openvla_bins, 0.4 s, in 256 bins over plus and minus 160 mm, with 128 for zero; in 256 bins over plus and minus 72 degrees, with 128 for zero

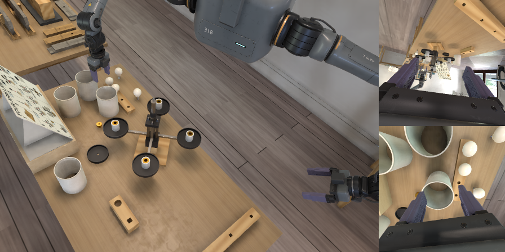R -439 -253 1340, -12 62 78, 55 -61 57, 68. L 417 200 935, -78 7 62, -43 67 -61, 94. Base. Camera 1145, 12 -62 -77

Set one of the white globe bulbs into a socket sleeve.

122 110 211 130 119 116 185 128 128 128 128 128 128 255 128 128 128
